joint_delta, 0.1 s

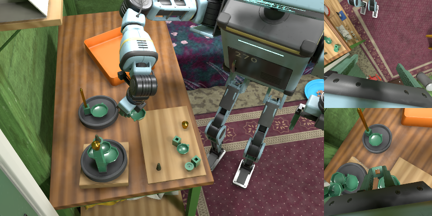R joints 143 35 -127 89 -85 91 140, 556 -336 975, -3 -45 -89, -100 8 0, 25. L joints -8 133 54 108 125 -87 49, 440 263 1125, 0 0 -100, 0 100 0, 110. Torso joints 407. Base. Camera 1113 161 1880, -54 -33 -77, -52 85 0

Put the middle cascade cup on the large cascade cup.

R530622535588394488295476 L501500500500501499501500 B500500500
